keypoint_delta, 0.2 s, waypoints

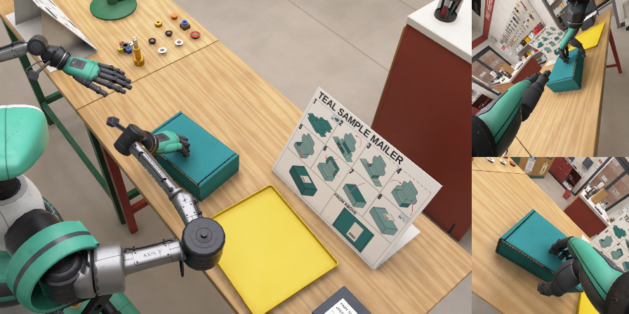R -193 1135 880, 3 100 3, 69 -4 73, 72, tips 15 5 124, 21 90 125, 4 94 125, -13 89 122, -27 88 109. L -407 1071 1064, 25 97 -4, -95 26 17, 29, tips 55 -104 74, 26 -143 97, 4 -153 102, -18 -145 98, -40 -123 85. Base. Camera 2048, 0 79 61, 100 0 0

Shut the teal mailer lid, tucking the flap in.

R500505501501498501495501495t500500500i500499500m500497501r500499500l500502499 L500500500504499500496501501t500500500i500500500m500500501r500500500l500499500 B500500500
